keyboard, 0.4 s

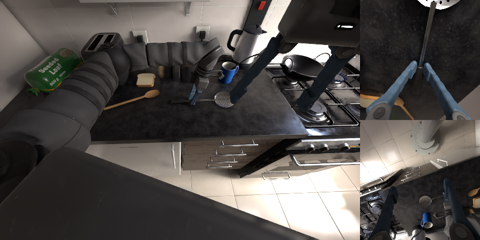R 186 197 190, 0 100 0, -99 0 16, 124. L 60 490 467, -21 98 -1, 6 0 -100, 17. Camera 1416, 0 82 57, 100 0 0

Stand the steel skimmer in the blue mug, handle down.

L> d1 r22 q1 l2 x17
